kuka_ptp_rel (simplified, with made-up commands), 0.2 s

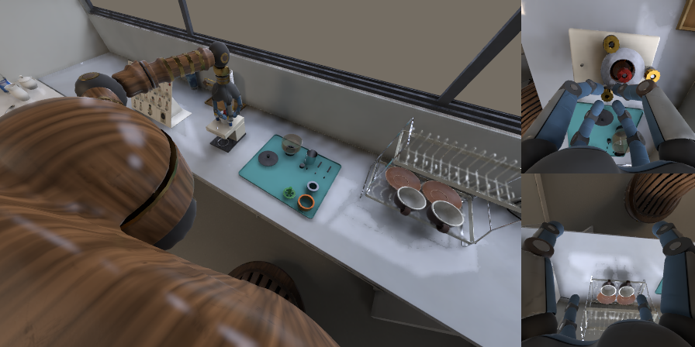R joints 102 97 -62 135 115 -104 -15, 365 -469 1302, 0 0 -100, 61 79 0, 195, tips 0 -110 179, 109 0 179, 0 109 179, -109 0 179. L joints 78 88 -92 92 87 -88 -113, 628 618 1079, 1 1 -100, 60 80 2, 30, tips 0 25 179, 25 0 179, 0 -25 179, -24 0 179. Torso joints 417. Base. Camera 93 42 1651, 47 33 -82, 57 -82 0

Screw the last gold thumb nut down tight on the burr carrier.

R: PTP_REL {A1 0.01, A2 -0.11, A3 -0.15, A4 0.09, A5 -0.17, A6 0.05, A7 0.01}
L: PTP_REL {A1 -0.10, A2 -0.82, A3 0.63, A4 0.23, A5 -1.32, A6 -0.91, A7 20.63}
SET_torso({t1 1.4})
